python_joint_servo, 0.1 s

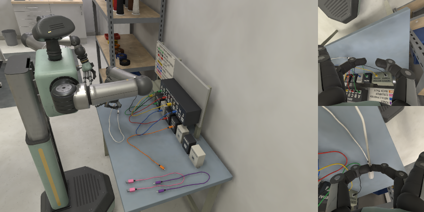R joints 93 6 -100 122 -69 -10 56, 331 90 118, 4 24 -97, -85 52 9, 0, tips 0 -11 129, 23 104 128, 0 7 131, -23 103 128. L joints 89 125 -93 137 -68 10 -17, 266 442 154, 28 -27 -92, 52 85 -9, 18, tips 0 19 129, 23 -101 131, 0 -17 130, -23 -96 135. Torso joints 741. Base. Camera 99 -1102 1020, 36 73 -59, 92 -39 8
right.servo_j([1.627, 0.109, -1.745, 2.125, -1.198, -0.183, 0.977])
right.gripper.move(0.000)
right.move_thumb(0.000, -0.011, 0.129)
right.move_index(0.023, 0.104, 0.128)
right.move_middle(0.000, 0.007, 0.131)
right.move_ring(-0.023, 0.103, 0.128)
left.servo_j([1.552, 2.189, -1.616, 2.395, -1.182, 0.172, -0.305])
left.gripper.move(0.018)
left.move_thumb(0.000, 0.019, 0.129)
left.move_index(0.023, -0.101, 0.131)
left.move_middle(0.000, -0.017, 0.130)
left.move_ring(-0.023, -0.096, 0.135)
torso.move(0.741)
base.move(0.000, 0.000, 0.000)

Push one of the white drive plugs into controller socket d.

right.servo_j([1.657, 0.180, -1.724, 2.080, -1.223, -0.124, 1.033])
right.move_thumb(0.000, -0.005, 0.125)
right.move_middle(0.000, -0.004, 0.125)
right.move_ring(-0.023, 0.104, 0.128)
left.servo_j([1.551, 2.188, -1.629, 2.393, -1.173, 0.163, -0.310])
left.move_thumb(0.000, 0.018, 0.128)
left.move_index(0.023, -0.103, 0.128)
left.move_middle(0.000, -0.017, 0.131)
left.move_ring(-0.023, -0.101, 0.131)
torso.move(0.745)
